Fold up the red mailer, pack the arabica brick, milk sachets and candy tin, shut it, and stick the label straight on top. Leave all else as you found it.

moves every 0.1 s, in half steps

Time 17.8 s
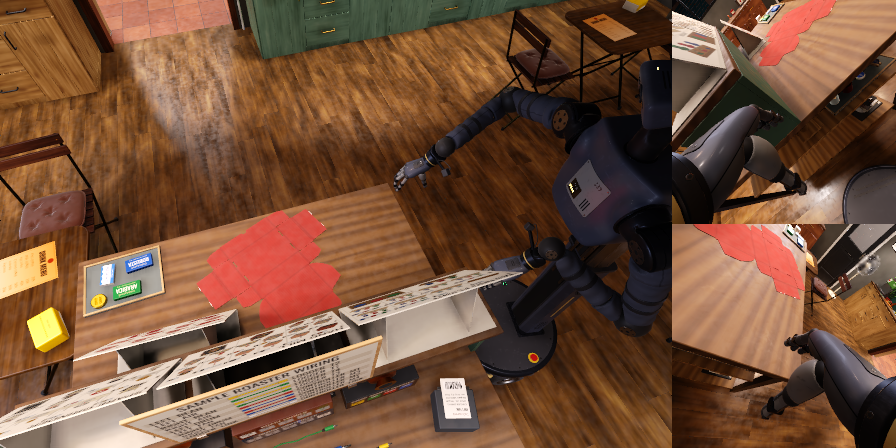C556 R574812509500600499401500490096t515488623i521606624m504606625r487607622l472604602e663741555 L633804402500600500599500511096t515512623i521394624m504394625r487393622l472396602e716781355

hold
R508490487498488501500 L509514471
R517474466498468501500 L524536427500498500500
R526462450498454504500 L535550397
R530458445498450504500 L538552387500498500500
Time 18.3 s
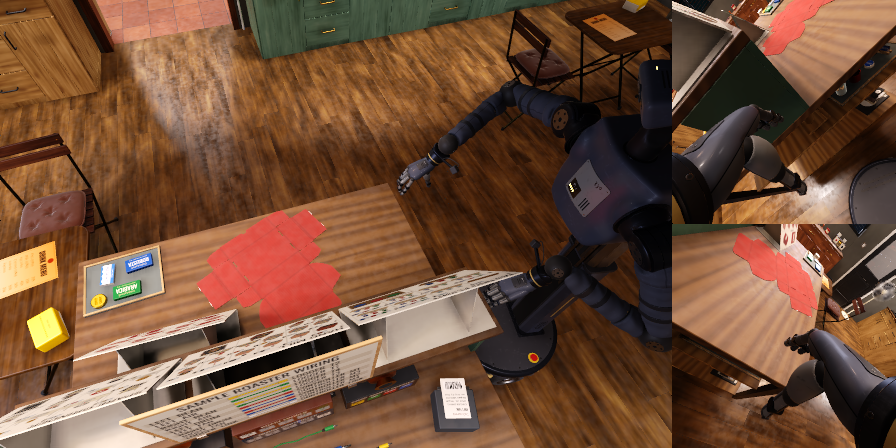C556 R578806502498600498406498466096t515488623i521606624m504606625r487607622l472604602e662736557 L638811386500600500599500512096t515512623i521394624m504394625r487393622l472396602e724774342

R529460448497448502500 L537548386501496502500e549414392
R526460450494448502500 L535542387500496503500e542404400
R524462451494450502500 L535530387500496503500e536400413
R526460450495450503500 L537520386498496504500e533396425
R527460449497450502500 L536510381497496507500e532394438
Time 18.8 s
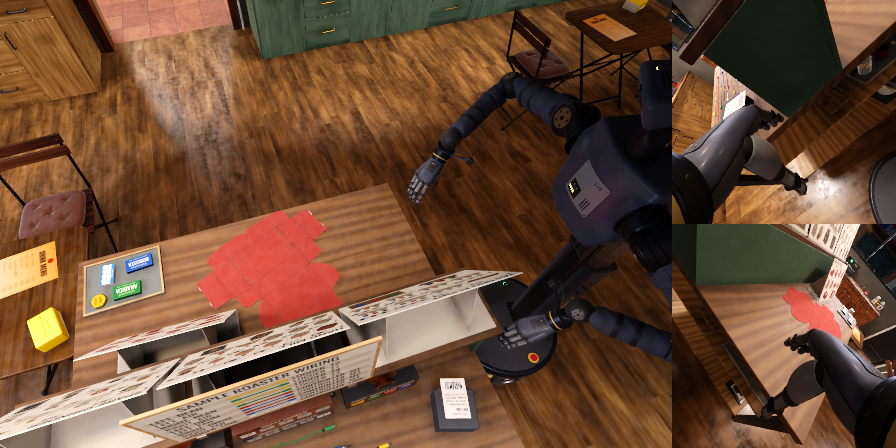C556 R585796488497600494432494427096t515488623i521606624m504606625r487607622l472604602e660728560 L648820356497600500599503516096t515512623i521394624m504394625r487393622l472396602e735749317

R529460448497450502500 L535502377497494507500
R526464450497454502500 L529494389499494508500
R521470461497460502500 L519490406497494510500
R517474466496464501500 L513490418495496511500e561482545
R518472463496462501500 L510488410496496515500e584518590
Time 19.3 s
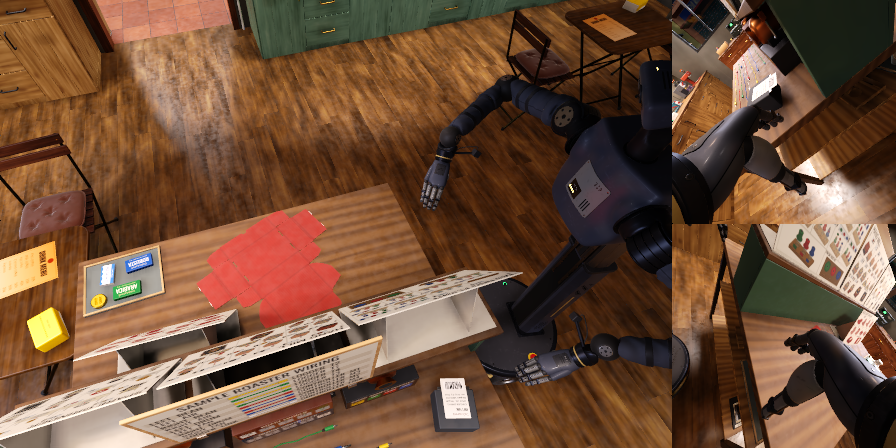C556 R591787476499600490465491407096t515488623i521606624m504606625r487607622l472604602e656730558 L653818329489599498597511520096t515512623i521394624m504394625r487393622l472396602e746730314

R523464457497456502500 L510480393495492521500e574528597
R525464453497456502500 L506476388493492525500e543520568
R522468455497458502500 L500478397493494525500e519512533
R515476465498468501500 L497484419494494519500e505506511
R509484479500480500500 L496488446496496512500e501502502
